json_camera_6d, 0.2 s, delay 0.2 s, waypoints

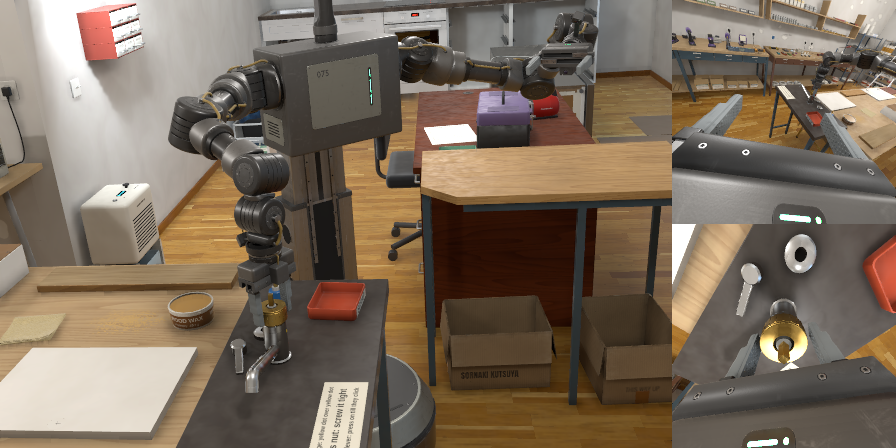R -126 174 1452, 8 92 38, 66 -33 68, 65. L 516 -366 1729, -53 50 -68, -82 -11 56, 110. Base. Camera 800, -8 -92 -37
{"right": {"position": [-0.126, 0.174, 1.452], "rotation": [-0.750, -0.189, 0.634, 0.656, -0.335, 0.676], "gripper": 0.065}, "left": {"position": [0.516, -0.366, 1.729], "rotation": [-0.203, -0.857, -0.473, -0.821, -0.114, 0.560], "gripper": 0.110}, "base": [0.000, 0.000, 0.000]}

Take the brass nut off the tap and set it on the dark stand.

{"right": {"position": [-0.125, 0.173, 1.451], "rotation": [0.047, -0.377, 0.925, 0.996, -0.057, -0.074], "gripper": 0.065}, "left": {"position": [0.517, -0.366, 1.728], "rotation": [-0.203, -0.858, -0.473, -0.821, -0.115, 0.560], "gripper": 0.110}, "base": [0.000, 0.000, 0.000]}
